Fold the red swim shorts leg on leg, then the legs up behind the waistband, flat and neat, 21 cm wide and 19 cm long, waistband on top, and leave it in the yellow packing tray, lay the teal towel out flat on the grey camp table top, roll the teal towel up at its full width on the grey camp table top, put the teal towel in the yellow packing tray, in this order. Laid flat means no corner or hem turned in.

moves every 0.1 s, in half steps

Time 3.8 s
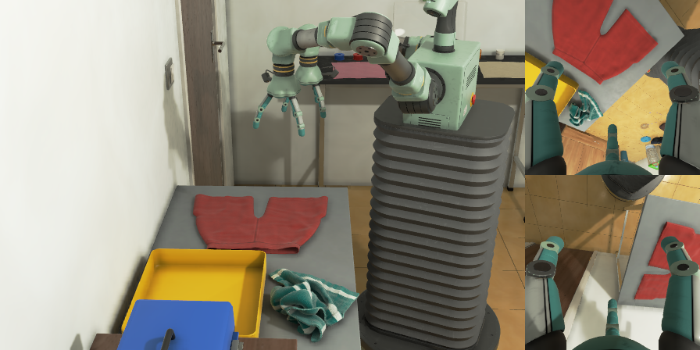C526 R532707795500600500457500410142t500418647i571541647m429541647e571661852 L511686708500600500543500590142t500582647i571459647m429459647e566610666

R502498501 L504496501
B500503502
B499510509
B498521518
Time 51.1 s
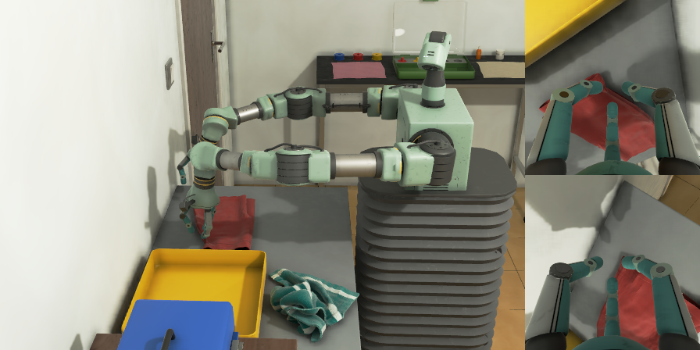C526 R435754748461592502592540493033t500476647i521512646m478512646e525693770 L448754676487599501401487504033t500524647i521487646m479488647e517686639

R516474500499500498500 L511472501
R518472499 L512470499
R521472501499500498500 L514470498
R521472501 L516472498
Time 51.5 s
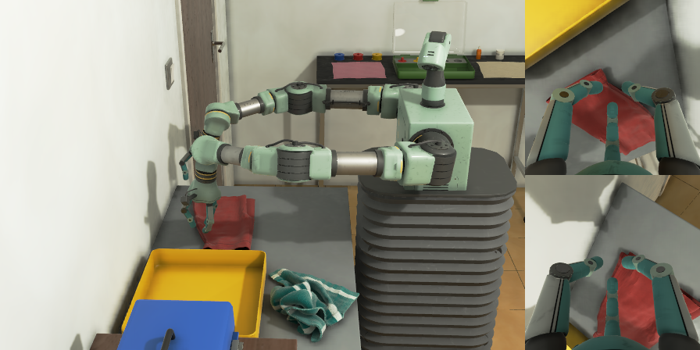C526 R437749748461592502592539493033t500476647i521512646m478512646e525690773 L450750676487599501401487504033t500524647i521487646m479488647e517683637

R520474499499500498500 L515472500
R518480499 L512476499
R515484500 L511482501
L508490500
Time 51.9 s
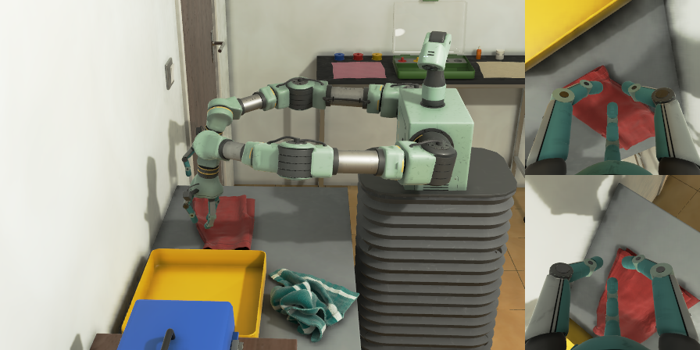C526 R439746748462593502592538493033t500476647i521512646m478512646e526687776 L452746676487599501401487504033t500524647i521487646m479488647e518680635

hold
L504496499
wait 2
R506496500499502498500t500491500i507505500m493504500 L505496505500494500500t500508500i507496500m493496500
R509496504499506498500t500488500i510506500m490506500 L507496511500490500500t500512500i510494500m490494500
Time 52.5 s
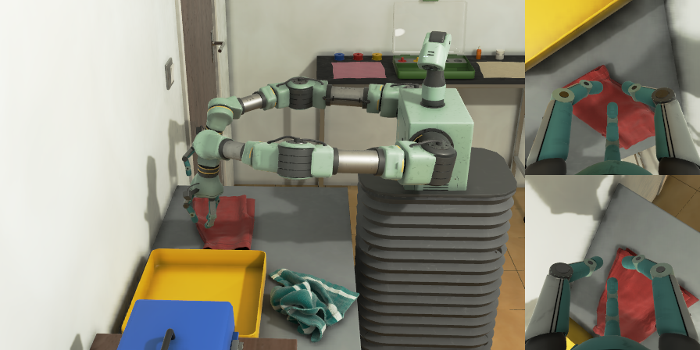C526 R439746748463593502592538493035t500474647i522513646m477513646e526687776 L452746676487599501401487503035t500526647i522487647m478487647e518680635

R512496507497512497500t500490500m491505500 L509496518502484499500i509495500
R513496511496516495500 L511498524504478499500
R516496512496518495500 L515498531503472497500
R516496512496520493500 L516498535503470497500
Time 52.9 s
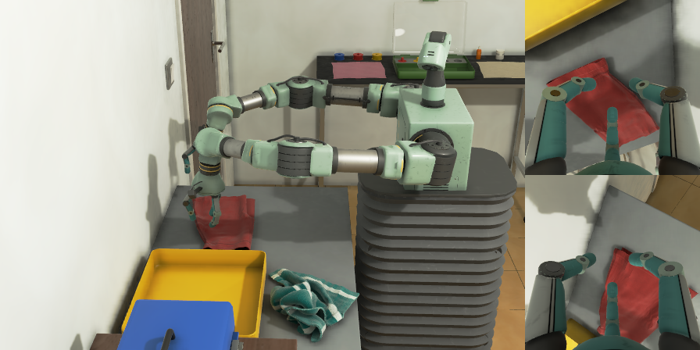C526 R441746749465594504592535484055t500464647i531518646m469518646e526686776 L453746680488599501401488490055t500536647i531482647m469482647e518680637

R518498514494520493500 L516496535503468497500
R518498514494522493500 L516496535503468497500
R519498516494522493500 L516498535503468497500
R518496514494522493500 L516498535505468496500
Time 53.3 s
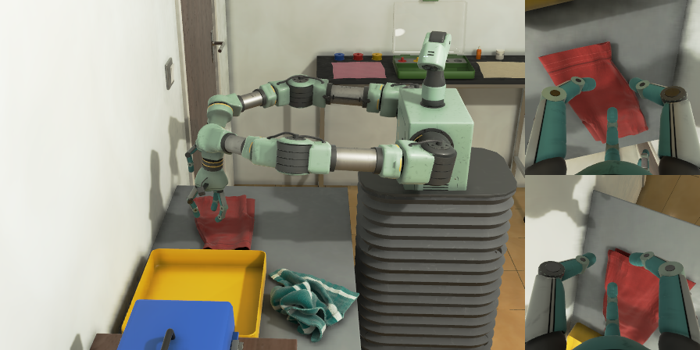C526 R443746752470595504591530472056t500464647i531518646m469518646e527686778 L455746686489599500405490471056t500536647i531482647m469482647e517680642

R519496516494522493500 L516498535505466496500
R518496514494522493500 L516498535505466496500
R518496514496522493500 L516498535503466497500
R516498514496522493500 L516498535503468497500
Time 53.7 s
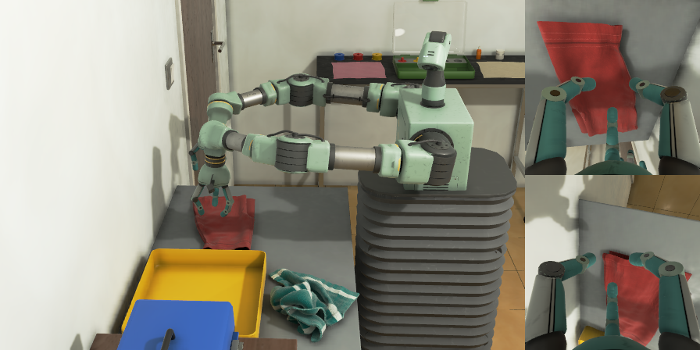C526 R446746754474597505587525458056t500464647i531518646m469518646e527685779 L457746692491600501413493452056t500536647i531482647m469482647e517681646

R516498514496522493500 L516496535503468497500
R516498514494522493500 L516496535505468496500
R518496514494522493500 L516496535505468496500
R518496514495522495500 L516498535505468496500
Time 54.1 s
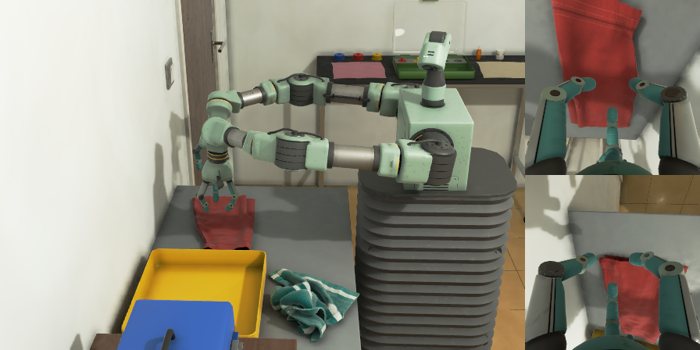C526 R448746757479598505582520446056t500464647i531518646m469518646e527685780 L460746699493600502424496436056t500536647i531482647m469482647e517681650

R518496514495522495500 L515498533503468497500
R518496514494522493500 L516498535503468497500
R518496514494522493500 L516496535503468497500
R518496512496520493500 L516496535505468496500
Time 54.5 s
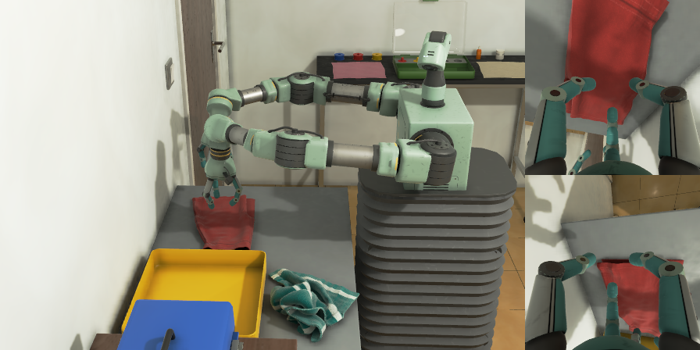C526 R451746759483599504575515435056t500464647i531518646m469518646e528685782 L462746705495600503438499422056t500536647i531482647m469482647e517682655

R518496512496522493500 L515496533505466496500
R518496514496522493500 L515498533503466497500
R518498514494522493500 L517498533503468497500
R518498514494522493500 L518498535503468497500
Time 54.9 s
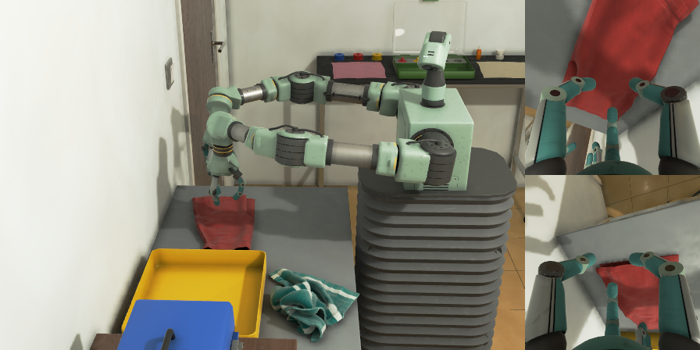C526 R454746762488599503566510425056t500464647i531518646m469518646e528684783 L464746711496600505455502411056t500536647i531482647m469482647e517683659

R518498514494522493500 L515498533505468496500
R518496514494522493500 L516498535505468496500
R518496512494520493500 L515498533505468496500
R518496512494520493500 L517498533503468497500
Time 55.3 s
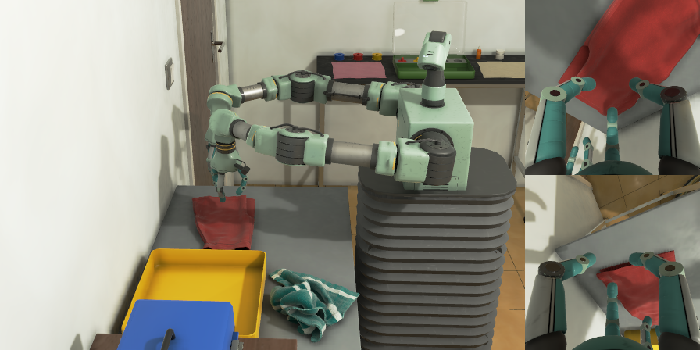C526 R456746764492600500555505417056t500464647i531518646m469518646e529685785 L466746718497600507473506404056t500536647i531482647m469482647e518684663

R518498512496522493500 L515498533503466497500
R518498514496522493500 L515496531504466499500
R518498514496522493500 L515496533506468498500
R518496514494522493500 L517496533506468498500
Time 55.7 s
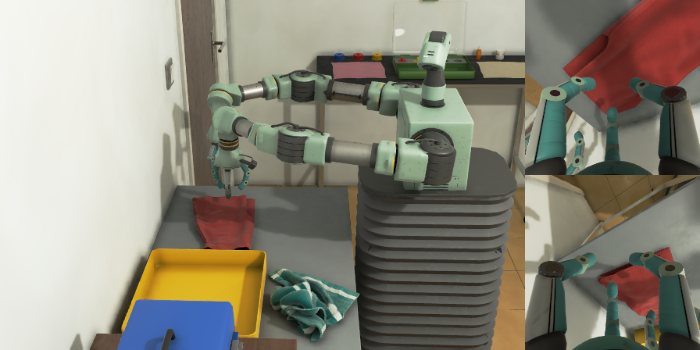C526 R459746767497600498544500410056t500464647i531518646m469518646e529685787 L468746724497600508493508401056t500536647i531482647m469482647e518684667

R518496512494522493500 L517498533505468496500
R518496512494522493500 L517498533503468497500
R516498512496520495500 L515498531503470497500
R515498510496518495500 L514498527503472497500
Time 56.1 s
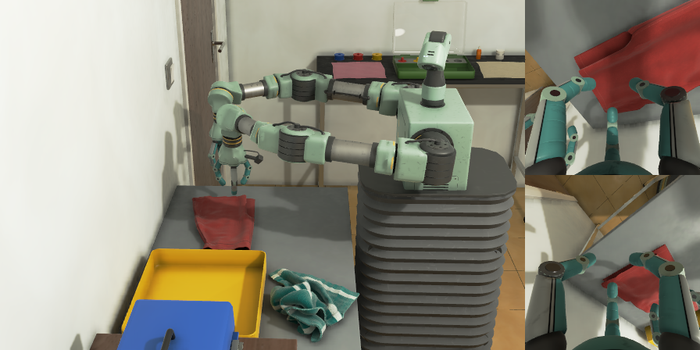C526 R461746769500600495532495405056t500464647i531518646m469518646e530685789 L471746730497599510513510401056t500536647i531482647m469482647e519685671

R514498507496514495500 L512498522503478497500
R512496505497510497500 L510498514503484497500
L508496506502490499500
R506496500500504500500
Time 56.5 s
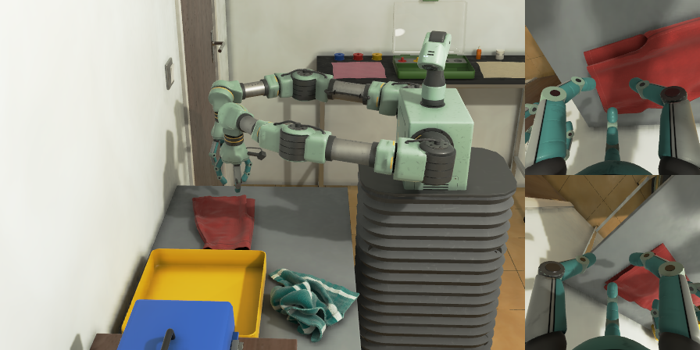C526 R463746771502600493525493403056t500464647i531518646m469518646e531685791 L472746734498599511524512404056t500536647i531482647m469482647e520686673

hold
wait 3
L503498495
R503498495
hold
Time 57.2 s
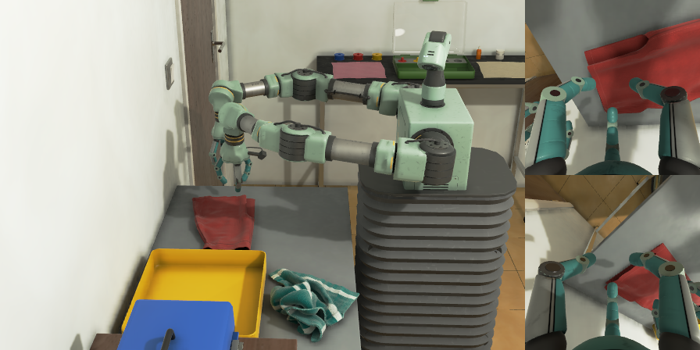C526 R463746771502600493524493403056t500464647i531518646m469518646e531685791 L472746734497599511525512404056t500536647i531482647m469482647e520686673

hold
hold
hold
B499497500
B497489500
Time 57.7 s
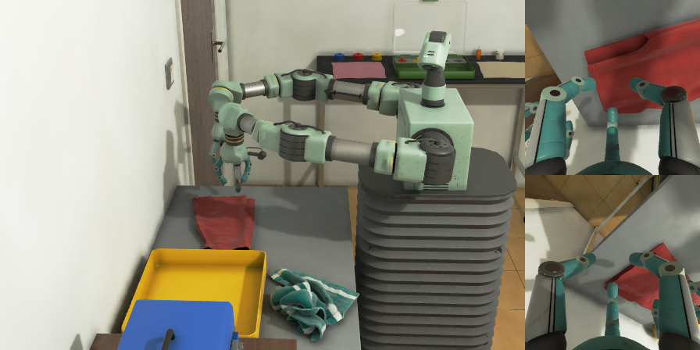C526 R462746771502600493524493403056t500464647i531518646m469518646e531685791 L472746734497599512525512404056t500536647i531482647m469482647e520686674

L506496498 B493477500
B488465500
B485455500
B482447499
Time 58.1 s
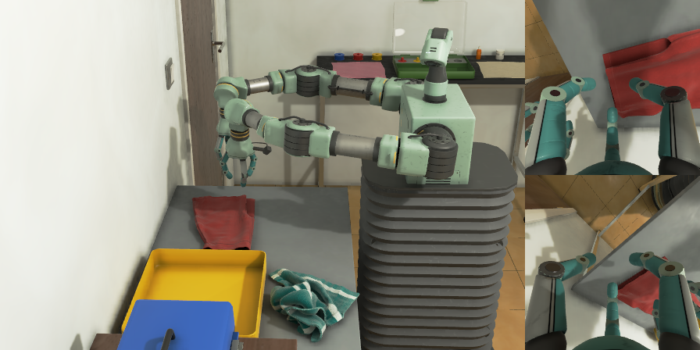C526 R468746783502600493524493403056t500464647i531518646m469518646e536685804 L477746746497599512525512404056t500536647i531482647m469482647e525686686

B480442499
B479439499
B480438500
B481441500
